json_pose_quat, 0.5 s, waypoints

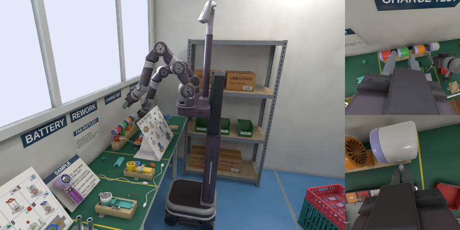R 502 -18 92, 44 0 -90, 1 -100 0, 11. L 495 223 318, 67 -25 -70, -35 -94 0, 36. Base. Camera -113 1504 744, 19 -92 -33, -98 -21 2
{"right": {"position": [0.502, -0.018, 0.092], "rotation": [0.001, 0.974, 0.005, 0.226], "gripper": 0.011}, "left": {"position": [0.495, 0.223, 0.318], "rotation": [0.069, 0.906, -0.162, 0.384], "gripper": 0.036}, "base": [0.000, 0.000, 0.000]}

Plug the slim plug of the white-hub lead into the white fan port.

{"right": {"position": [0.510, -0.018, 0.090], "rotation": [0.005, 0.974, 0.006, 0.225], "gripper": 0.000}}
